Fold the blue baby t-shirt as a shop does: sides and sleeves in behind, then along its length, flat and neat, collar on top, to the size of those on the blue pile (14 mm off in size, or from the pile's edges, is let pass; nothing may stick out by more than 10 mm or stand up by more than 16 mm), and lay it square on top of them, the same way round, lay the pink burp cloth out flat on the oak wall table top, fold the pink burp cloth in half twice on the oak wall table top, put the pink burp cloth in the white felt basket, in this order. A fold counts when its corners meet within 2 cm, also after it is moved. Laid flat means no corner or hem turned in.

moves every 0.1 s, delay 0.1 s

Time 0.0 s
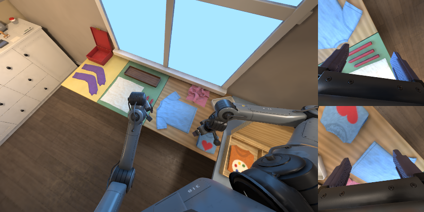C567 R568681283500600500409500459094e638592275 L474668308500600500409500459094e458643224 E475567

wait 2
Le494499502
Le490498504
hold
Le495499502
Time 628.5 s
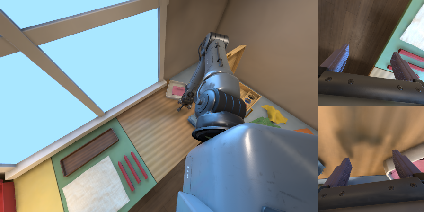C560 R559712374509594533415490552092e564572370 L479678185500600500424500565094e448591121 E423560

R500500500500500500500
hold
R500500500500501500495
R500497500500503501500
R499494501499506502487
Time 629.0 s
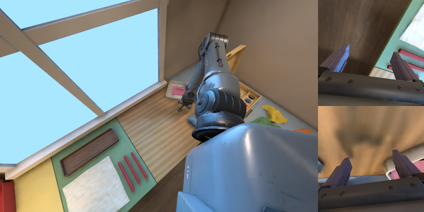C560 R559712374509594533416490553092e564572370 L479678185500600500424500565094e448591121 E423560

R499492502498508503500
R499492502498508503478
R499492502498509503500
R498491503498510503490
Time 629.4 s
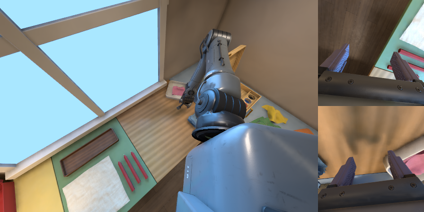C560 R559709375509595530422488562070e565568370 L479678185500600500424500565094e448591121 E423560

R498491504498510504500
R498492504498510504490
R499493504498511504500e506490498
R499493504498511504489e508493497
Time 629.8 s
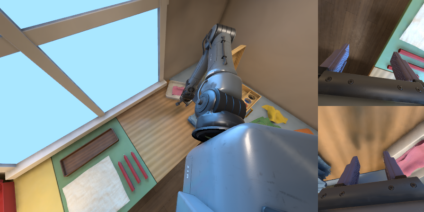C560 R558705376508596525435486575050e567563369 L479678185500600500424500565094e448591121 E423560

R498494506498512504500e504494498
R498495506497512504490e501494499
R499496507497512504500e501494499
R499499507497513504495e503498499
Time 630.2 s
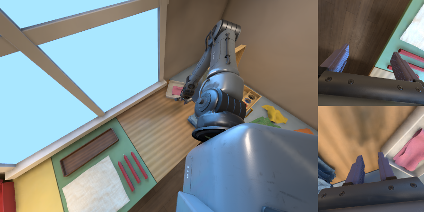C560 R557703378506598521449485585029e568560368 L479678185500600500424500565094e448591121 E423560

R499500509497514503500
R498500511497514502494
R499500513497514502500
R499501514497514503494
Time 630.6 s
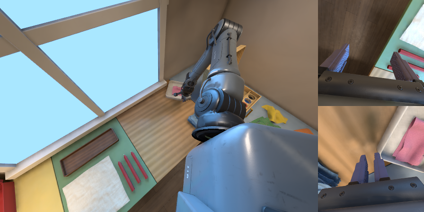C560 R557703383505599514471488595018e569560368 L479678185500600500424500565094e448591121 E423560

R500501516497514503500
R500501516497514503496
R500501516497514503500
R500501514497515502495
